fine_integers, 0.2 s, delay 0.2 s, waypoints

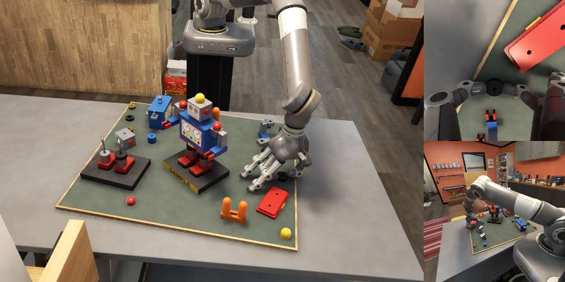R 694 263 16, 0 -1 -100, 32 -95 1, 29, tips 0 -27 157, 30 118 163, 0 25 159, -30 118 163. Base. Camera 1499 43 752, -80 -1 -60, -4 100 5
69353,26309,1600,30931,5145,-2,2921,0,-2747,15739,3034,11791,16293,0,2503,15908,-3034,11784,16252,0,0,0

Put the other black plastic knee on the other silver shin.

69244,26388,1477,31009,5167,-9,1463,0,-2400,15645,3034,10891,16993,0,1903,15808,-3034,10705,16975,-6,0,5
